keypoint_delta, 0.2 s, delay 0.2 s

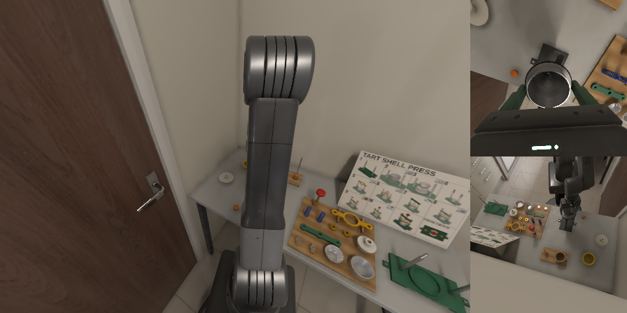R 138 591 503, 0 100 0, 100 0 -7, 91. Base. Camera 760, 0 63 77, 100 0 0

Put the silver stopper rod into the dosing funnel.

R503476503495499500504499499 B500500500
